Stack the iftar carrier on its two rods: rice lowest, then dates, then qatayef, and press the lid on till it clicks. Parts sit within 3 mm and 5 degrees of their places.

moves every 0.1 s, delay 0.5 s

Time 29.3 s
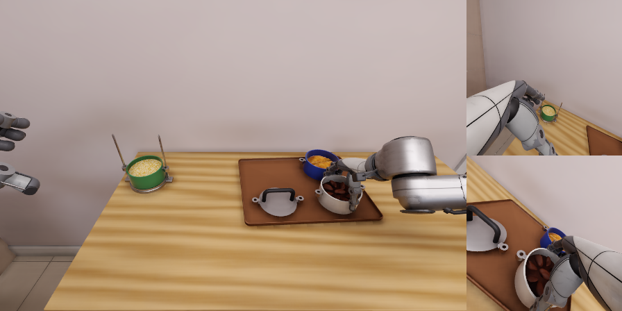C536 R578615362500600500486500599104t510496634i526617631m507619632r488614631e644532280 L440535302553567552567504426103t509510633i525388635m507387635r489387631e351520227

R499479499t498543500
R499488499t498543500r501494501
R500494499t498542500
Rt498542500
Rt498542500r501492502
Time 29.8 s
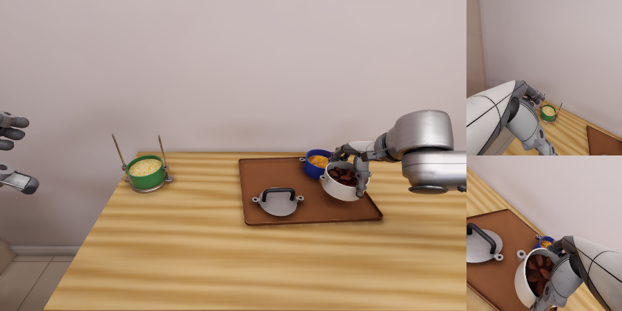C536 R579600362500600500486500599104t510496634i526618631m507619632r489615631e644526276 L440534302553567552567505426103t509510633i525388635m507387635r489387631e351520228

Rt498542500r501491502
R497492500t497542500
R491482501500501499500t497542500r501493501
R480475502t497542499
R466473504500502500500t497542499
R455476506t497542500m500484502r501490502e479488534
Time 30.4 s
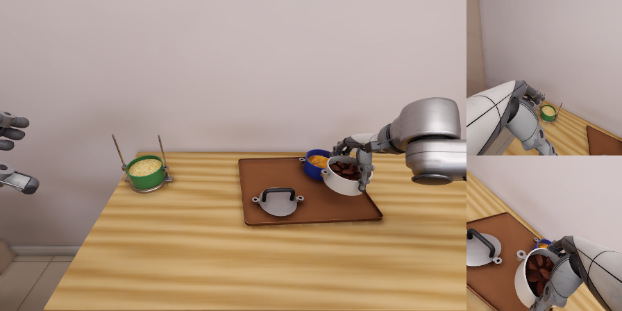C536 R578597362500600500486500599104t510496634i526618631m507619632r489615631e644524275 L440534302553567552567504426103t509510633i525388635m507387635r489387631e351520228

R449480507501502500500t497542500e473487539
R448483507501502499500t497542500e468488542
R447486507t497542499e465490542
R447487507500501500500t496542499r501491502e463490540
R447489507500502500500t496542499e461491538
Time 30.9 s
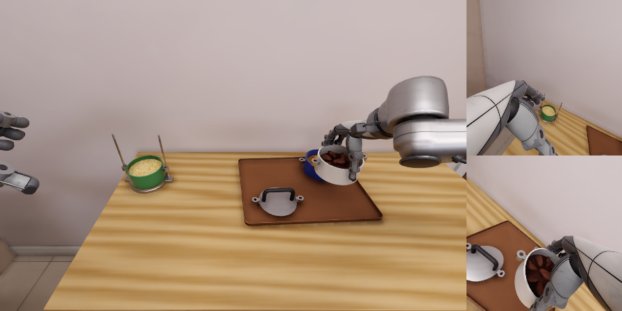C536 R568587364500600500488500599104t510496634i526617631m507618632r489614630e641521280 L440534302553567552567505426103t509510633i525388635m507387635r489387631e351520228

R447489507501502500500t496542499e458492536
R447489507t496542499e456492533
R447489507501501500500t496542499r501492502e453492530
R447489507501502500500t496542500e451492527
R448489507t496542500e450493523
